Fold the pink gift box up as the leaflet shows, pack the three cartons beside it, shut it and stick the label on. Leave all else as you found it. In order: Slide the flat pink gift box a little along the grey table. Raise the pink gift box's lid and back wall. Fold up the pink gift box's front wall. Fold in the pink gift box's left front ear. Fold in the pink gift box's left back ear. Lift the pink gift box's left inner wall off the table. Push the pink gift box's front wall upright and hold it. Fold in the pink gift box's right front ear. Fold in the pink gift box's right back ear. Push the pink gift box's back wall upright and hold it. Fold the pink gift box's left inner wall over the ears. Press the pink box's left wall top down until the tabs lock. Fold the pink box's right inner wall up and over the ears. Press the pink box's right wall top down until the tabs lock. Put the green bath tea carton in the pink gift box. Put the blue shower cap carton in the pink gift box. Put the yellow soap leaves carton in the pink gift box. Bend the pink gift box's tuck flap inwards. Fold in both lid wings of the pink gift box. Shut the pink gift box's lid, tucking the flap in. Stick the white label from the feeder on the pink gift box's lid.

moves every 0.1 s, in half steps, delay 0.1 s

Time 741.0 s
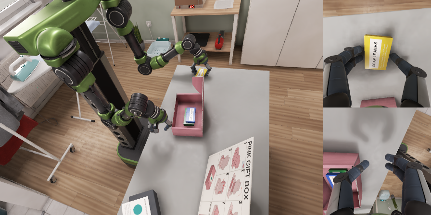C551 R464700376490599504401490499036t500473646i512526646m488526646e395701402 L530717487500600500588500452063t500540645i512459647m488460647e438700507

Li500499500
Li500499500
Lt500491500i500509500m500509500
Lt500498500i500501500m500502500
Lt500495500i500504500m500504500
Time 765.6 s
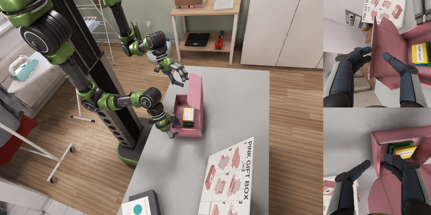C551 R485696372537591520508476597029t500477645i512522647m488523647e386661405 L500657412558534426457590507025t500522646i512479647m488479646e425661510

R500492500501506498500i500499500m500499500 L497498505498496504500
R509474491510526489500 L495496513492486516500
R521456482518546478500 L492496523484476530500
R526444475526560473500 L490496531481468540500
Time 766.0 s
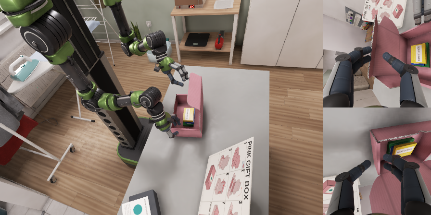C551 R486694371541589519515473595028t500477645i512522647m488522647e386661405 L500657413560535428453588503025t500522646i512479647m488479646e424661510

R530440473527564469500t500501500i500499500m500498500 L491496534479464543500
R529440475529566470500t500504499i500496499m500496499 L493494535481464544500
R529438475530564468500t500501500i500499500m500499500 L495496536481462544500t500499500i500501500m500501500
R531436476532564469500 L497496537481462544500
